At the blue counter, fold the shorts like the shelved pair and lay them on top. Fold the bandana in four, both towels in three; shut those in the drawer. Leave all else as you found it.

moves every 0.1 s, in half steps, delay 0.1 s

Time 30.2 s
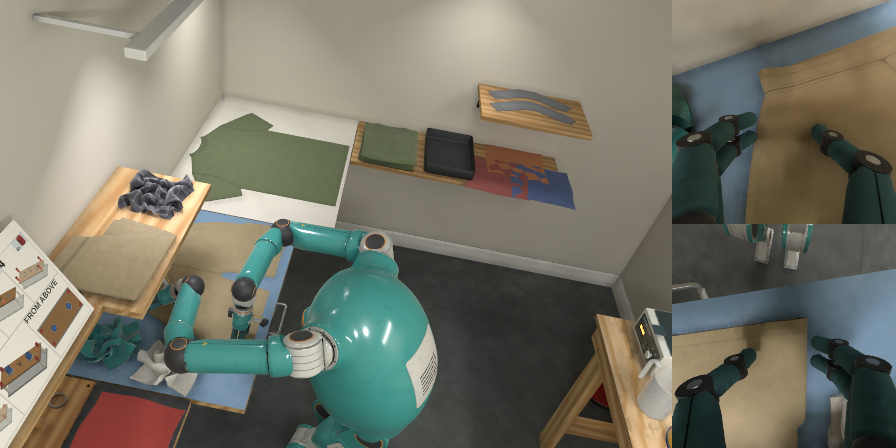C540 R474884542500600500476500403060t500460646i512537646m488537646e499829612 L395884575435569532554512583060t500539646i512462646m488462646e441832483

R500508500 L500508498
R500508500 L500508498
R500508500 L500506500
R500508498 L500508500
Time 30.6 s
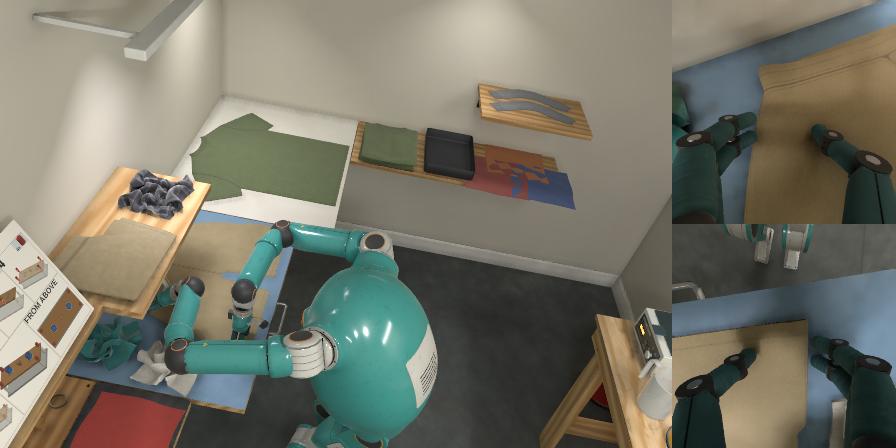C540 R474886542500600500476500403060t500460646i512537646m488537646e500830612 L395886574435569532554512583060t500539646i512462646m488462646e441833483

R500508498 L500508498
R500500500t500501500 L500500500
hold
hold
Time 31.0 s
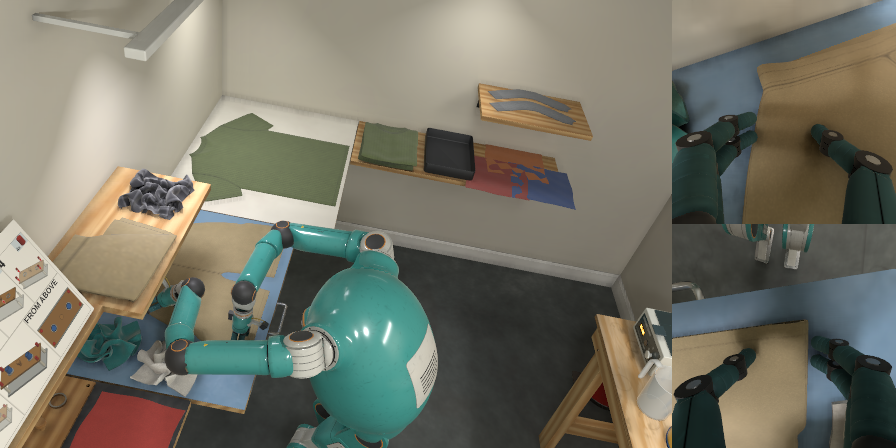C540 R474887542500600500476500403060t500460645i512537646m488537646e499830612 L395886574435569532554512584059t500539646i512462646m488462646e441833483

Rt500501500
hold
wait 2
R500504500502500500500
R500506498506500498500t500502500
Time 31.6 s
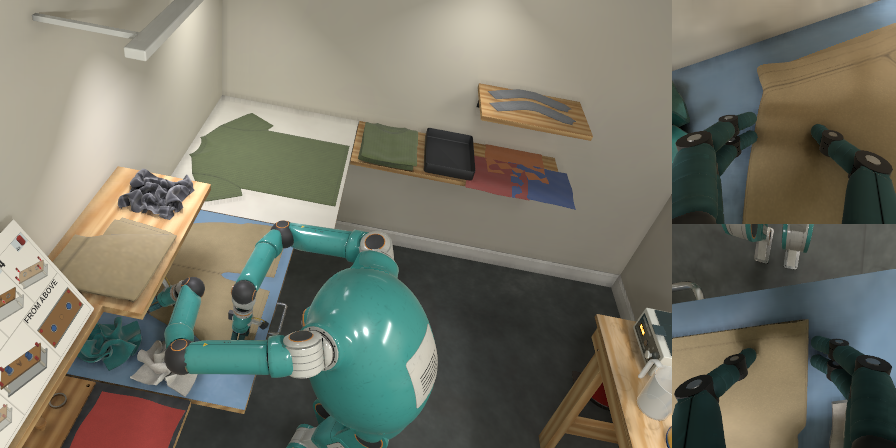C540 R474887542500600500476500403060t500460645i512537646m488537646e500830612 L395886575435569532554512583060t500539646i512462646m488462646e441833483

R500506498506500498500
L500502498t500501500
Ri500502501m500502501
hold
hold
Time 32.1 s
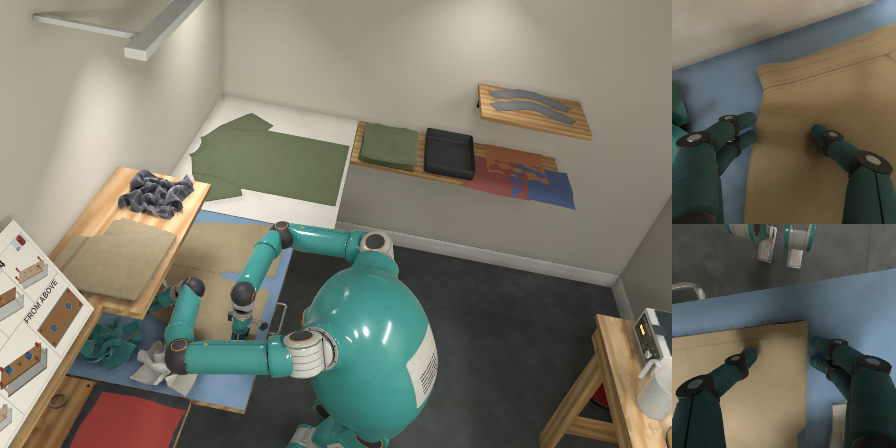C540 R474887542500600503476503403058t500462645i512537646m488537646e499829610 L396886574435569532554512583060t500539646i512462646m488462646e441833483

Rt500505500i500496500m500496500
R502506504i500495500m500495500
R502506506t500505500
R502506510t500505500i500495500m500495500
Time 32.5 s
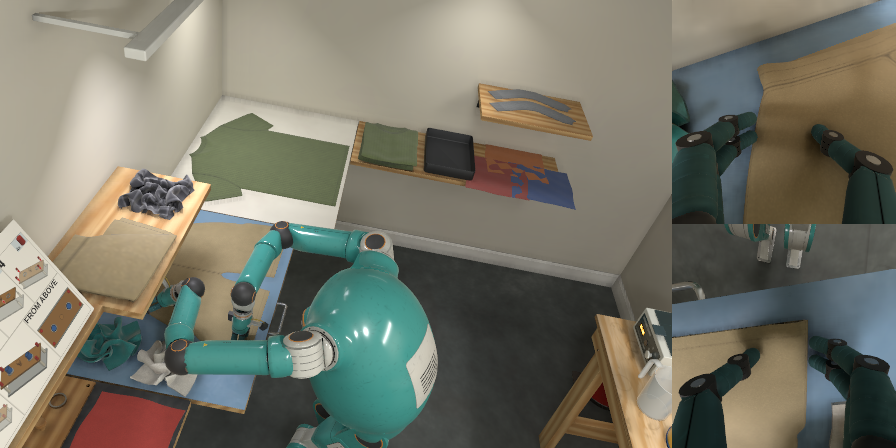C540 R474887542500600502476502403053t500465646i512535646m488535646e499829610 L396886574435569532554512584060t500539645i512462646m488462646e441833483

R502506510t500505500i500495500m500495500
R502506510t500505500
R502506510t500505500i500495500m500495500
R504506508t500505500i500495500m500495500
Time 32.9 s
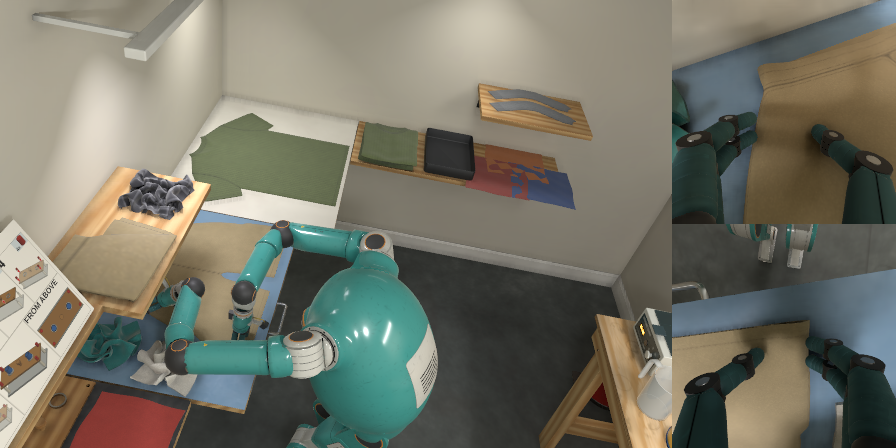C540 R474887543500600502476502403044t500470646i512531646m488531646e499829611 L396886574435569532554512584060t500539645i512462646m488462646e441833483

R504506508t500505500i500495500
R502506510t500505500i500495500m500495500
R502506510t500505500i500495500
R502506508t500505500i500495500m500495500
